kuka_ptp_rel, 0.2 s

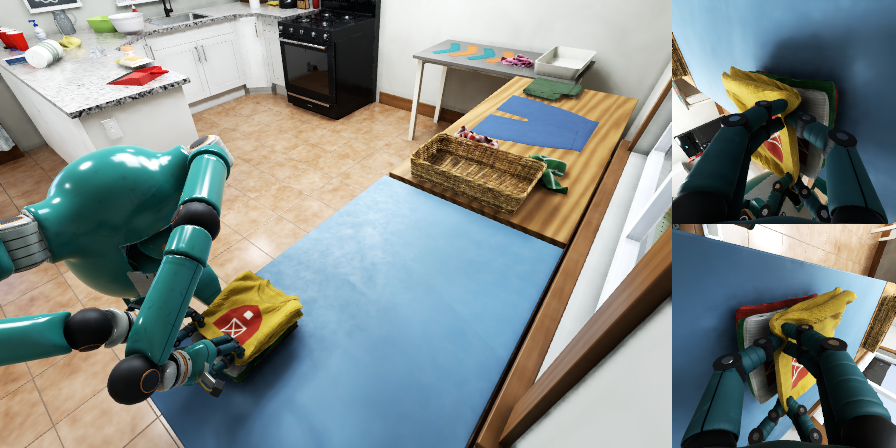R joints 135 76 -120 134 -60 21 138, 369 -50 880, -4 65 -76, -14 75 65, 0, tips 0 -9 146, 12 4 148, -12 4 147. L joints 132 -3 -115 34 -64 112 -34, 503 -31 882, -11 65 -75, -3 -76 -65, 0, tips 0 11 145, 12 -4 147, -12 -5 147. Torso joints 388. Base. Camera 924 -126 1574, -52 54 -66, 73 68 -3

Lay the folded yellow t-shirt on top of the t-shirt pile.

R: PTP_REL {A1 -0.16, A2 0.11, A3 0.09, A4 -0.09, A5 0.14, A6 0.11, A7 -0.26}
L: PTP_REL {A1 -0.23, A2 -0.53, A3 -0.14, A4 -0.96, A5 -0.18, A6 0.29, A7 -0.26}
